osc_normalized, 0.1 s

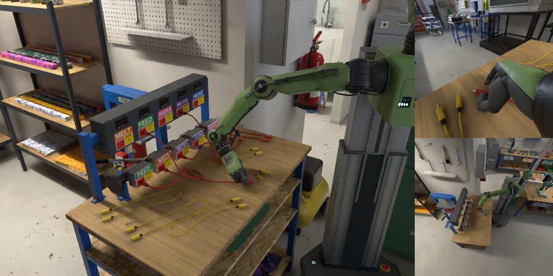R 101 -545 22, -6 57 -82, 99 11 0, 13, tips 17 27 106, 17 67 108, 7 43 74, -10 40 66. Base. Camera 1292 -532 855, -87 -13 -47, -13 99 -3

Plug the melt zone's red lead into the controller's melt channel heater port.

[-0.002, 0.001, -0.038, -0.023, -0.005, -0.023, 0.73, 0.000, 0.000, 0.000, 0.000, 0.000, 0.000, 0.000, 0.000, 0.000, 0.000, 0.000, 0.000, 0.000, 0.000, 0.000]
